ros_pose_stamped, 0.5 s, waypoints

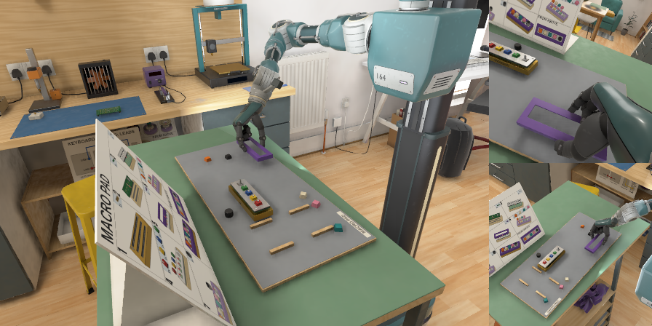R 450 -184 52, 0 38 -93, 100 0 0, 32, tips 15 11 124, 15 72 125, 6 44 64, -10 41 57, -22 41 52. Base. Camera 846 636 501, -36 -80 -49, -90 44 -6
pose: {position: {x: 0.4500, y: -0.1841, z: 0.0523}, orientation: {x: -0.692, y: -0.696, z: -0.136, w: 0.135}}
gripper: {position: 0.0318}
thumb: {thumb_x: 0.0153, thumb_y: 0.0111, thumb_z: 0.1244}
index: {index_x: 0.0153, index_y: 0.0721, index_z: 0.1252}
middle: {middle_x: 0.0061, middle_y: 0.0438, middle_z: 0.0644}
ring: {ring_x: -0.0096, ring_y: 0.0410, ring_z: 0.0574}
little: {little_x: -0.0216, little_y: 0.0410, little_z: 0.0520}
base: {forward: 0.0000, left: 0.0000, turn_left: 0.000}

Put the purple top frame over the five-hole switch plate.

pose: {position: {x: 0.5010, y: -0.1010, z: 0.0806}, orientation: {x: -0.692, y: -0.696, z: -0.136, w: 0.131}}
gripper: {position: 0.0172}
thumb: {thumb_x: 0.0166, thumb_y: 0.0348, thumb_z: 0.1213}
index: {index_x: 0.0182, index_y: 0.0516, index_z: 0.1199}
middle: {middle_x: 0.0061, middle_y: 0.0448, middle_z: 0.0631}
ring: {ring_x: -0.0106, ring_y: 0.0418, ring_z: 0.0559}
little: {little_x: -0.0216, little_y: 0.0421, little_z: 0.0508}
base: {forward: -0.0001, left: -0.0001, turn_left: 0.000}
